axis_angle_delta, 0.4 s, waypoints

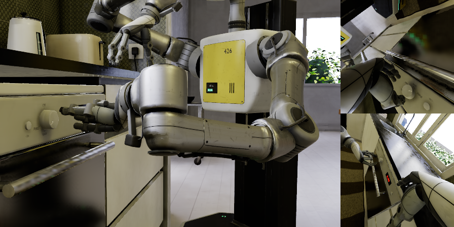R 487 18 912, 0 0 -100, 100 0 0, 104, tips 9 -10 133, 25 112 135, 7 113 135, -11 113 131. L 739 231 778, 71 -70 0, 65 66 37, 47, tips 13 -19 134, 26 -83 136, 6 -82 136, -11 -46 63. Camera 961 904 836, -56 -83 -7, -83 56 0

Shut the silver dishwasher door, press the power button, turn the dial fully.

right position: 0.0 0.0 0.0; rotation: 0.18 -0.96 -0.23 0.1
left position: -6.4 2.4 1.6; rotation: -0.59 -0.23 -0.77 0.4; gripper: 7.9; thumb: -0.3 1.7 0.0; index: 0.0 -1.6 -0.1; middle: 0.0 -1.7 -0.1; ring: 0.0 0.2 0.8
